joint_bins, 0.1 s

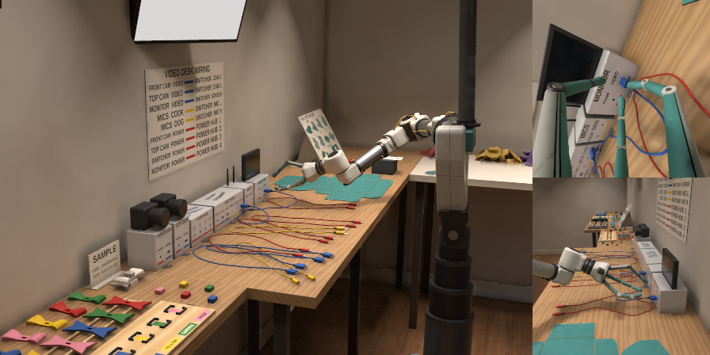R joints 85 64 -114 106 -4 -47 -70, 755 -359 73, 90 -11 -43, -42 12 -90, 40, tips 0 -40 199, 17 10 199, -17 10 199. Torso joints 335. Base. Camera -154 2177 717, 35 -91 -22, -93 -36 0

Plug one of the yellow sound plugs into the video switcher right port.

141 115 130 135 170 96 131 59 128 128 128 128 128 128 128 128 128 128 128 128 128
